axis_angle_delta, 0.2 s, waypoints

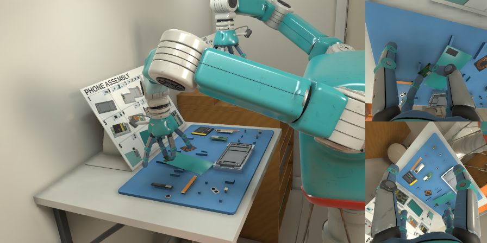R 404 -191 265, 0 0 -100, 1 100 0, 126, tips 0 -73 123, 72 0 123, 0 72 123, -72 0 123. L 503 121 69, -4 -6 -100, 81 -58 0, 22, tips 0 18 124, 76 0 122, 0 -17 124, -76 0 122. Base. Camera 83 892 480, 40 -85 -33, -91 -39 -9

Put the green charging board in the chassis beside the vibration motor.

right position: 0.0 0.0 0.0
left position: -1.7 -0.6 0.2; rotation: 0.00 -0.01 -1.00 15.0; gripper: 0.7; thumb: 0.0 -0.8 -0.4; index: 0.1 0.0 0.0; middle: 0.0 1.2 -0.5; ring: -0.1 0.0 0.0
base: 0.0 0.0 0.0
